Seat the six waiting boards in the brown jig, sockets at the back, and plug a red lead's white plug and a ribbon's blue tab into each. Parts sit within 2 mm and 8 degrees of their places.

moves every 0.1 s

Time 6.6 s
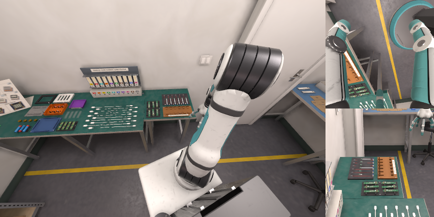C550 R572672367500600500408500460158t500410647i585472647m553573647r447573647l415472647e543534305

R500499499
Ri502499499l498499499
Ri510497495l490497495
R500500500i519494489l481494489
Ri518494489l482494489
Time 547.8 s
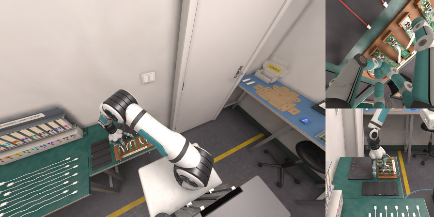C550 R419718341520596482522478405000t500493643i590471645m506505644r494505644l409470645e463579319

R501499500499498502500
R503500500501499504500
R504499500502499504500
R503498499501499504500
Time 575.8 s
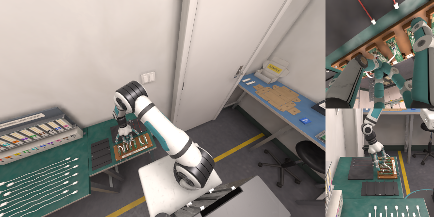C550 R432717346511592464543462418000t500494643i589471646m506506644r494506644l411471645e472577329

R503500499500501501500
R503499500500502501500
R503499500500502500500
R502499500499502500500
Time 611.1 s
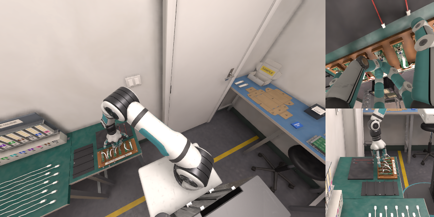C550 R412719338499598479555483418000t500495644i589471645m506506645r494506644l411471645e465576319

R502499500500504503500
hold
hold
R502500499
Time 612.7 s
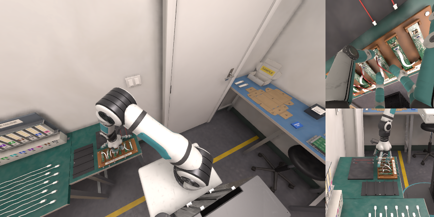C550 R414720335496600504543505410043t500470647i613463629m517524646r483524647l387463629e464570311

R504501493507503500500
R503501494504502501500
R503501495502501500500
R503501495
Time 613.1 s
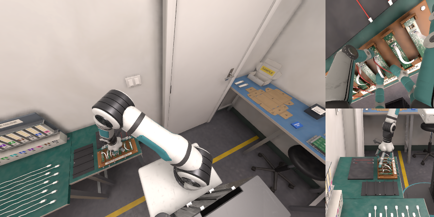C550 R415721333496599509540510409044t500470647i613463629m518524646r483524647l387463629e463570307

R503502496
R503502498
R502502499
R501502499
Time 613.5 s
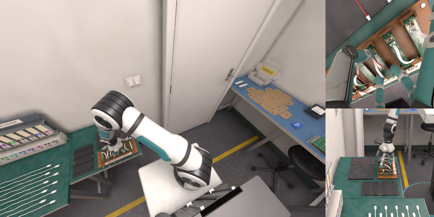C550 R415722332496599509540510409044t500470647i613463629m518524646r483524647l387463629e463570307

R501503499
R502504499
R502505499
R502507499
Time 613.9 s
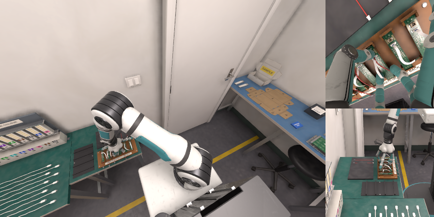C550 R414723332495599510540511409044t500471646i613463629m518524646r483524647l387463629e462571307

R502508499
R503509499
R503510499t500498502
R503512498t500497503
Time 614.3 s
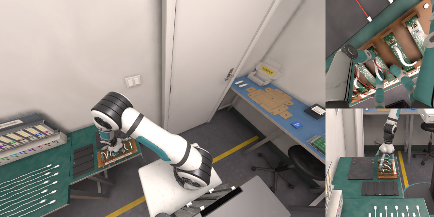C550 R414724333495599511540513409043t500473644i613463629m518524646r483525647l387463629e461572307

R504513498t500496503
R504513497t500494504
R504513497t500494505
Rt500493505
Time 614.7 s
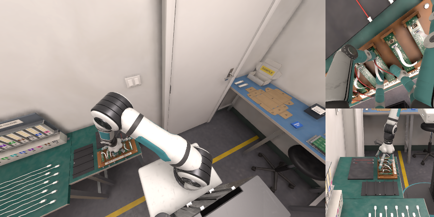C550 R413724333494599512540514409042t500473644i613463629m518524646r483525647l387463629e461572307

hold
Rt500492505
Rt500491506
hold
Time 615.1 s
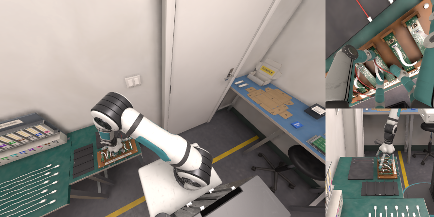C550 R413724333494599512540514409043t500472645i613463629m518524646r483525647l387463629e461572307

R504509498t500490506
R504505498
R503501498t500490504
R503496499
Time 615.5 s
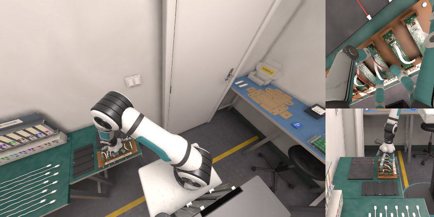C550 R415722332495599511540512409048t500465649i613463629m518524646r483525647l387463629e462570307

R502490500
R500483501t500499500
R497477505497500499500t500505498
R495475510496501499500t500512497m499499500r501498500
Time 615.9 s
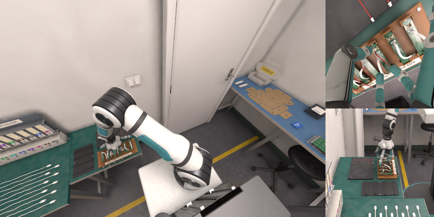C550 R414715334497600508540508409048t500465649i613463629m518524646r483525647l387463629e465567307

R494475517495504498500t500514497m497496500r503495500
R495478520494509498500t500514498m495493500r505492500
R497486516496516499500t500507499m494491500r503495500
R499493511498524499500t500506500m497496500r504495500
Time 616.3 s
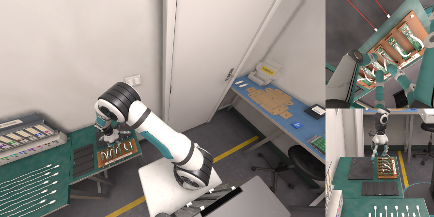C550 R412707340500600501522501402027t500480647i613463629m513517647r487518647l387463629e469565310

R501497509499536500500t500503500m497496500r503496500
R502499509499547500500t500503499i499500501m499498499r503497499l501501501
R503501509499551500500t500501500i501500500m499499500l500501500
R503501508500551500500m499499500
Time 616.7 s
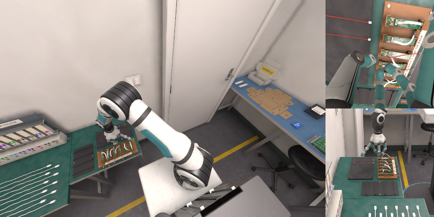C550 R412707344500600500462500408020t500483646i613463629m511515646r489515647l388464630e469566313

R503502508500551500500r500499500l499500499
R502503509500552500500
R502504511500552500500
R501504511500552501500
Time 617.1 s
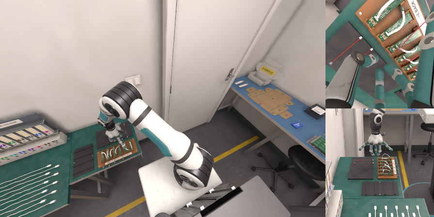C550 R412709349500600500404500472019t500483647i612464630m510515647r489514647l387464629e469568315

R501504512500552501500
R501504513500552501500
R500505514500552501500
R500506514501551501500
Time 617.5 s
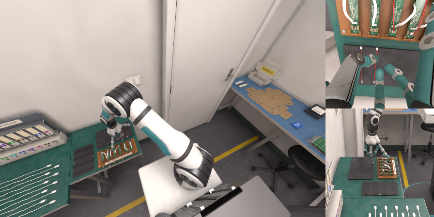C550 R412712355499600500413499550019t500483647i612464630m510515647r489514647l387464629e469571318

R500509513501551500500
R499512513500548501500
R501520509500533501500
R501524504501517500500
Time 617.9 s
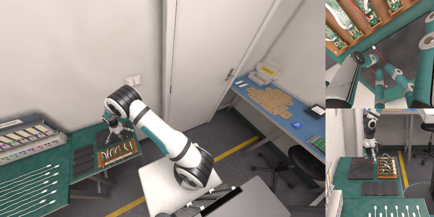C550 R412719360499600502456498590019t500483647i612464630m510515647r489514647l387464629e467577322

R501516501501507500500
R501505499
hold
hold
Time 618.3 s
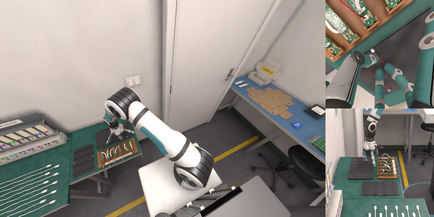C550 R412722360499600502460497592019t500483647i612464630m510515647r489514647l387464629e465580323

R501503499500499500500
R501507498
R501506499500499501500
R501503500
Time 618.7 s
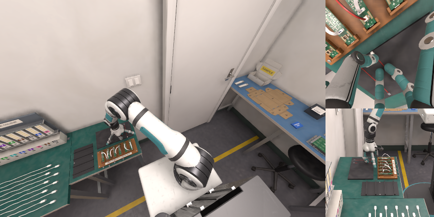C550 R412725360499600502459498591019t500483647i612464630m510515647r489514647l387464629e465582323

R502502500
R501502499
R502501498
R503499497
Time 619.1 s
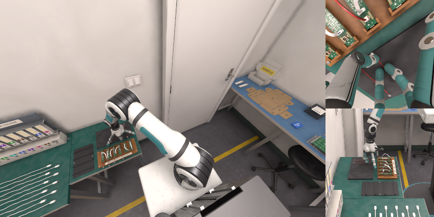C550 R412726360498600502459497591019t500484646i612464630m510515647r489514647l387464629e464582323

R503499496t500499500
R502499496
R502498497t500498500
R502496499
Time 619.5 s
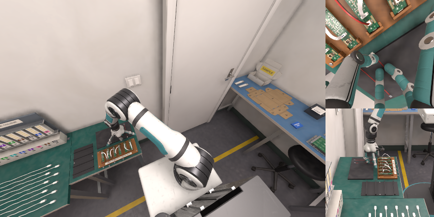C550 R412726358499600502459497591020t500482646i612464630m510515647r489514647l387464629e465582323

R502497498
R502498497t500501500
R502499496t500501500
R503499496
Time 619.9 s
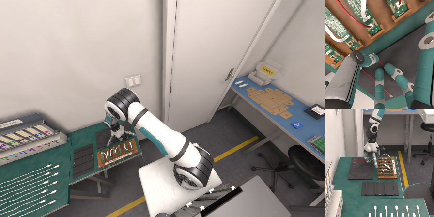C550 R413725357498600502459497591019t500482646i612464630m510515647r489514647l387464629e465581322

R503500497
R502501499
R501502500
R501502500t500501500m499498500r501499500
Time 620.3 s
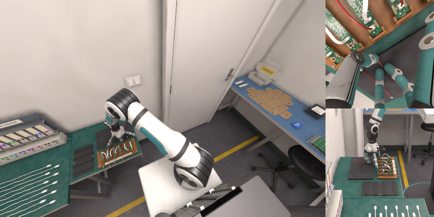C550 R413726357498600502459497591019t500483646i612464630m510515647r489514647l387464629e464581322

R502501499i501499499m500499500
R502500498t500504498i499500500m498497498r502497498l503500503
R502500497t500504498i497501503m498497498r502497498l505501505
Ri495502504l506502505
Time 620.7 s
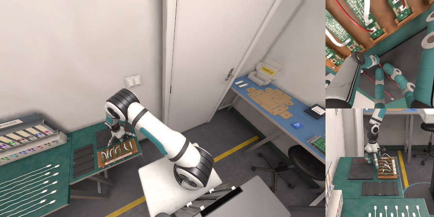C550 R413727356499600502459497591013t500486645i610464632m509512645r491511645l390464632e464581322

Ri494502505l506502505
R501498499r501499500l504501504
R501497500l506502504
R501495500l504501503
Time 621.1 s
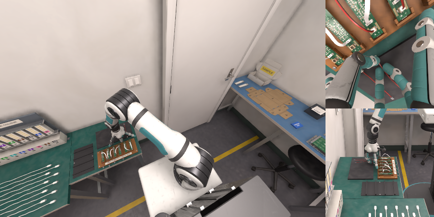C550 R413726356498600502459497591011t500487645i601467639m509511645r492511645l398467638e464581322

R501494501l501500500
R501495500
R501496500t500499502i512496490m500500502r500501502l487496489
Rt500498501m500501501r500501501
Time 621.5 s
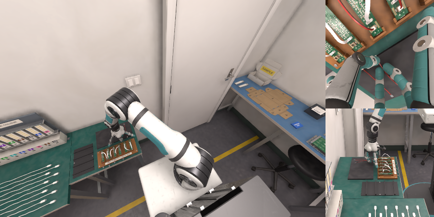C550 R413725356498600502459497591012t500486646i605466636m509512646r492511646l396466637e465580322

Rt500497502m501502501r499501501
Rt500499501m499500500r501500500
Rt500504499i500500499m498497499r502497499l497499497
Rt500501500i501500499m500501500r501500500l496499496
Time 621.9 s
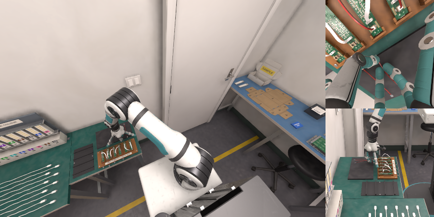C550 R413725356498600502459497591011t500487646i610464631m508511646r492510646l392465633e465580322

R501498500i502499498m499500500
R501497500t500499501m500500501r499501501l496499496
R500495500i503499497
R500494500i501500499
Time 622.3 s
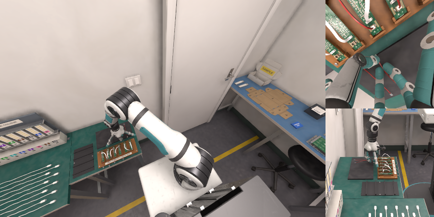C550 R413723357498600502459497591012t500486647i613463629m509511647r491511647l392465633e465579322

R501494501
hold
hold
R501499499
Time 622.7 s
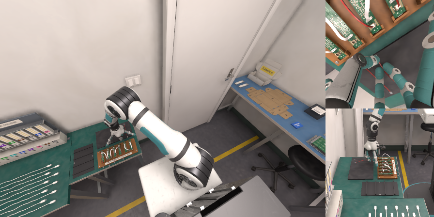C550 R413723357498600502459497591012t500486647i613464629m509511647r491511647l392465633e465578322

hold
hold
R501498500t500502500m498498500r502498500
R501497500t500501499m499499499r502499499
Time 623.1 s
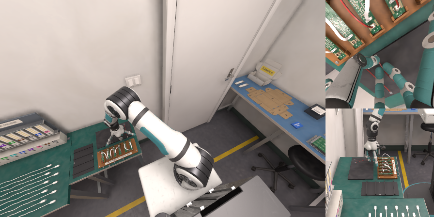C550 R413722357498600502459497591011t500487647i613464629m508511647r492511647l392465633e466578321

R501497499t500505497i498501502m497496497r503496497l497499497
R501497499t500501500i500499500m498498499r502498499l496498496
R501496500
Rt500502499i498500501m497498498r503498498l497499497
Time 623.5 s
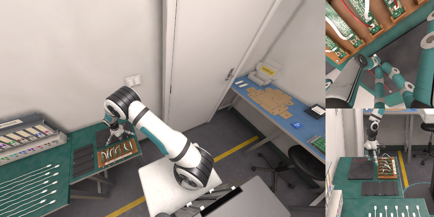C550 R413721357498600502459497591007t500489646i613463629m507509647r493509646l391464633e466577321

R502498499t500507496i495502505m495494496r505495496l501501501
Ri494502505r505495496l504502504
Ri494502505l505502504
Ri492503506l505501504
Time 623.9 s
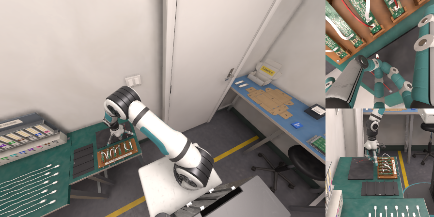C550 R413721357498600502459497591000t500494643i603466638m506505644r494505644l396467637e466577321

R501499500i496502503l504501503
Ri499501501l504501503
Rl502501502
hold
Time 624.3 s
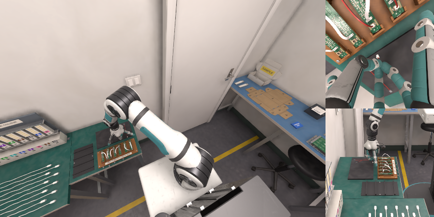C550 R413721357498600502459497591000t500494643i599468640m506505644r494505644l400468640e466577321

Ri501500499
hold
R501493499
R501486499
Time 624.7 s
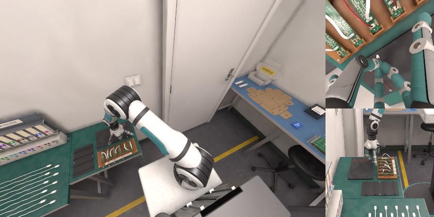C550 R413720357498600502459497591000t500494643i596469642m506505644r494505644l402468641e466577321

R501476500
R502466500500498499500
R503466498500485499500
R504473495500468500500
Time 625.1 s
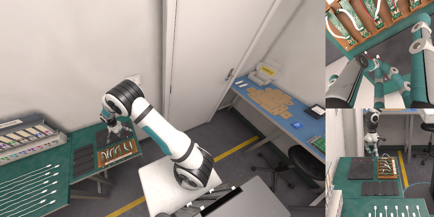C550 R413707356499600502444498583000t500494643i596469643m506505644r494505644l402468641e470568318

R504482495499457500500l499499499
R505489495499452499500
R505494494500450499500
R504495494500450500500
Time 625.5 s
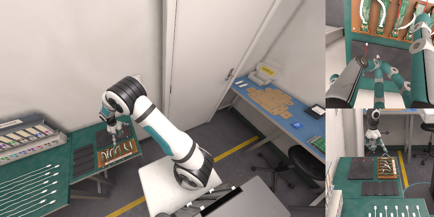C550 R415702354499600500403498523000t500494643i596469643m506505644r494505644l404468642e473564316

R505497493499451501500
R505498494499453502500
R503498494498455503500
R502498494497457503500
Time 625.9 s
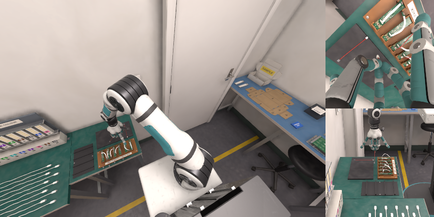C550 R416702351496600496411495454000t500494643i596469643m506505644r494505644l404468642e474562316

R502499494496458503500
R501500494494457503500
R500500494492457502500
R500500494491455501500
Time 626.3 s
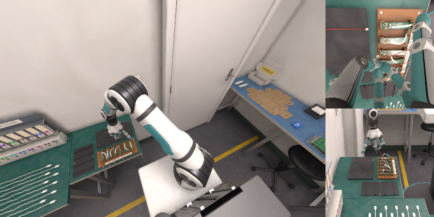C550 R416702349498599486450487414000t500494643i596469643m506505644r494505644l404468642e473564318

R499501493490453500500
R499503492491455498500
R499505492492460497500
R500506494494470497500
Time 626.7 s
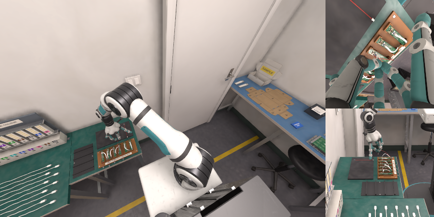C550 R415704345514596476514474405000t500494643i596469643m506505644r494505644l404468642e468573320

R501507496496479498500
R502512497498488499500
R503519497500495499500
R503522497500499500500
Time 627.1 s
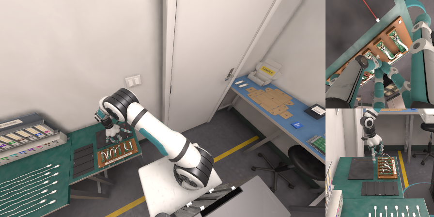C550 R416711344523594476533469411000t500494643i596469643m506505644r494505644l404468642e464579320

R503521497
R502513498
R501504499
hold
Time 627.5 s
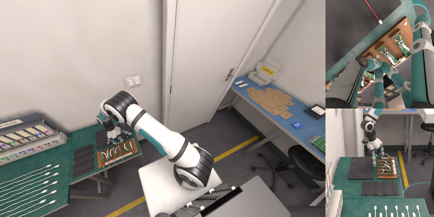C550 R416716343522594475533469411000t500494643i596469643m506505644r494505644l404468642e463583321

hold
hold
R504499499503499501500
R506499498505498501500
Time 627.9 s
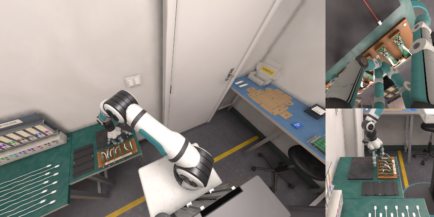C550 R417716343522595477533471410000t500494643i596469643m506505644r494505644l404468642e463582320

R507499497505499501500
R507500498506499502500
R507500498506499502500
R507500497506499501500
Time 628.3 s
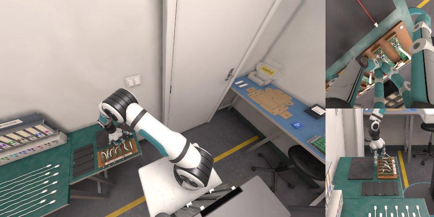C550 R420717343520597487536481409000t500494643i596469643m506505644r494505644l404468642e464578318

R506500497506499501500
R506500498505499501500
R504501498503499501500
R503502498
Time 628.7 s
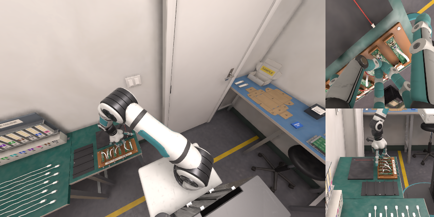C550 R421718342519598493537487408000t500494643i596469643m506505644r494505644l403468642e464575316

R502501498
R501500497
hold
R501499498
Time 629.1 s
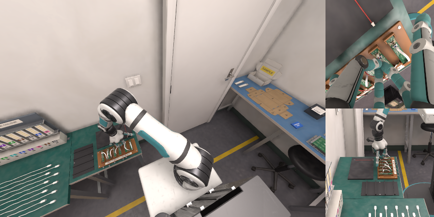C550 R421718341519598493537487408000t500494643i596469643m506505644r494505644l403468642e464575315

R500499498
hold
hold
hold
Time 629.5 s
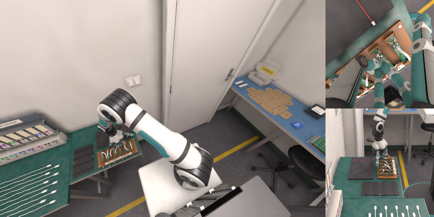C550 R421718341519598493537486408000t500494643i596469643m506505644r494505644l403468642e464575315

R501499500498500499500
R500499501496499498500
R500499502496499498500
R500499501496499498500
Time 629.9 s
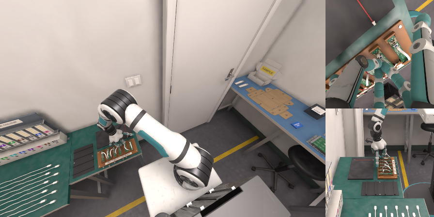C550 R421718341521597489538481409000t500494643i596469643m506505644r494505644l403468642e463577317

R500499501495499498500
R500499502495499497500
R500499502496499497500
R500500501496499498500
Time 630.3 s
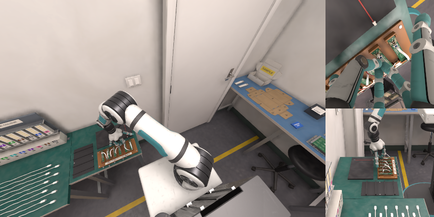C550 R420718342526595483538473412000t500494643i596469643m506505644r494505644l403468642e462581319

R500499501496499498500
R501499501496499498500
R501499501496499497500
R500499502496498497500
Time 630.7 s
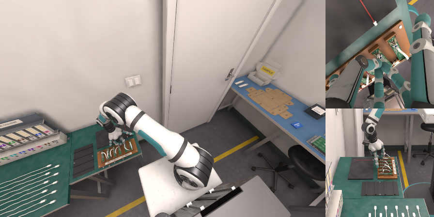C550 R420718342530593477539466414000t500494643i596469643m506505644r494505644l403468642e461585320

R501500501496498499500
R502500500497498500500
R501499501498497501500
R501500500499497501500
